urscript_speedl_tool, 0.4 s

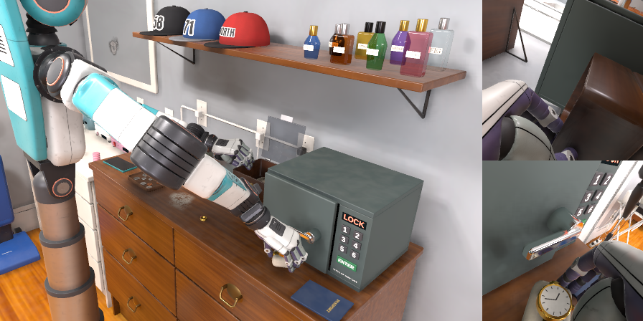R 133 628 850, 10 97 24, 93 0 -37, 56, tips 15 11 123, 21 81 123, 4 85 123, -12 77 120, -28 78 107. L 36 565 1270, 69 73 4, -63 56 53, 5, tips 14 -39 121, 20 -59 122, 5 -59 123, -13 -64 119, -28 -57 107. Camera 687, 1 39 92, 100 -3 0

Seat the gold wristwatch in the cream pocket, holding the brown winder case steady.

speedl(in_tool([0.025, -0.081, -0.055, 0.04, -0.01, -0.18]), a=5) # right
rq_move(141) # right
set_thumb([0.000, 0.000, 0.000]) # right
set_index([0.000, 0.000, 0.000]) # right
set_middle([0.000, 0.000, 0.000]) # right
set_ring([0.000, 0.000, 0.000]) # right
set_little([0.000, 0.000, 0.000]) # right
speedl(in_tool([0.000, 0.000, 0.000, 0.00, 0.00, 0.00]), a=5) # left
rq_move(255) # left
set_thumb([0.000, 0.000, 0.000]) # left
set_index([0.000, 0.000, 0.000]) # left
set_middle([0.000, 0.000, 0.000]) # left
set_ring([0.000, 0.000, 0.000]) # left
set_little([0.000, 0.000, 0.000]) # left
